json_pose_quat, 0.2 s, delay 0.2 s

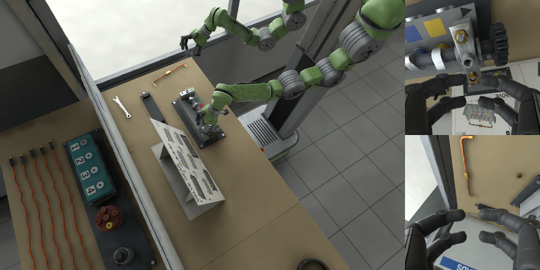R 523 -379 200, 65 -18 -74, -12 94 -33, 18, tips 19 -17 130, 18 17 131, -18 17 131, -18 -17 131. L 659 38 127, 33 -8 -94, 24 97 0, 19, tips 18 17 130, 18 -18 131, -18 -17 131, -18 16 131. Base. Camera 961 501 1119, -25 -38 -89, -86 50 3
{"right": {"position": [0.523, -0.379, 0.200], "rotation": [0.332, -0.113, 0.926, -0.137], "gripper": 0.018, "thumb": [0.019, -0.017, 0.130], "index": [0.018, 0.017, 0.131], "middle": [-0.018, 0.017, 0.131], "ring": [-0.018, -0.017, 0.131]}, "left": {"position": [0.659, 0.038, 0.127], "rotation": [0.170, 0.120, 0.978, -0.022], "gripper": 0.019, "thumb": [0.018, 0.017, 0.130], "index": [0.018, -0.018, 0.131], "middle": [-0.018, -0.017, 0.131], "ring": [-0.018, 0.016, 0.131]}, "base": [0.000, 0.000, 0.000]}

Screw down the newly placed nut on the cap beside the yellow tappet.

{"right": {"thumb": [0.019, -0.016, 0.130], "index": [0.018, 0.017, 0.130], "middle": [-0.018, 0.017, 0.130], "ring": [-0.018, -0.017, 0.130]}, "left": {"position": [0.653, 0.031, 0.126], "thumb": [0.018, 0.017, 0.131], "middle": [-0.018, -0.017, 0.130], "ring": [-0.018, 0.016, 0.130]}}
